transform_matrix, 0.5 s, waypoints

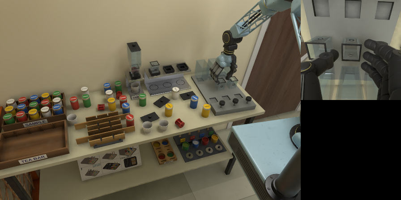R 802 -82 99, -1 0 -100, -3 100 0, 55, tips 0 -40 176, 30 37 178, 0 38 178, -30 38 178. Base. Camera -281 600 962, 73 -15 -66, -19 -98 1
matrix: -0.999 -0.034 -0.011 0.802 -0.034 0.999 -0.002 -0.082 0.011 -0.002 -1.000 0.099; gripper: 0.055; thumb: 0.000 -0.040 0.176; index: 0.030 0.037 0.178; middle: 0.000 0.038 0.178; ring: -0.030 0.038 0.178
base: 0.000 0.000 0.000

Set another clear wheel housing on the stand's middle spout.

matrix: -0.999 -0.034 -0.009 0.802 -0.034 0.999 -0.003 -0.082 0.009 -0.003 -1.000 0.081; gripper: 0.037; thumb: 0.000 -0.030 0.176; index: 0.030 0.027 0.178; middle: 0.000 0.027 0.178; ring: -0.030 0.028 0.178
